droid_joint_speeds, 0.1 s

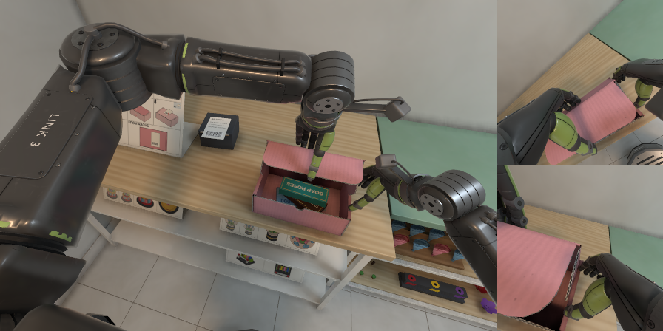R joints 33 39 -34 114 40 -74 59, 507 -141 95, 2 43 -90, 99 -10 -2, 75, tips 16 2 125, 21 92 125, 4 91 125, -12 92 121, -27 90 109. L joints 104 15 -97 96 77 -81 81, 481 -19 203, -19 1 -98, -98 3 19, 88, tips 15 3 125, 21 -99 125, 4 -99 125, -13 -96 122, -27 -94 108. Torso joints 422. Base. Head 16 47. Camera 98 20 571, 66 19 -73, 27 -96 0

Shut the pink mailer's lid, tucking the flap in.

[0.00, 0.00, 0.00, 0.00, 0.00, 0.00, 0.00, 0.24, 0.000, 0.000, 0.000, 0.000, 0.000, 0.000, 0.000, 0.000, 0.000, 0.000, 0.000, 0.000, 0.000, 0.000, 0.000, -0.13, 0.02, -0.14, 0.16, -0.36, 0.13, 0.24, 0.28, 0.000, -0.013, 0.002, 0.000, 0.000, 0.000, 0.000, 0.000, 0.000, 0.000, 0.000, 0.000, 0.000, 0.000, 0.000, 0.000, 0.000, 0.000, 0.00, 0.00, 0.00]
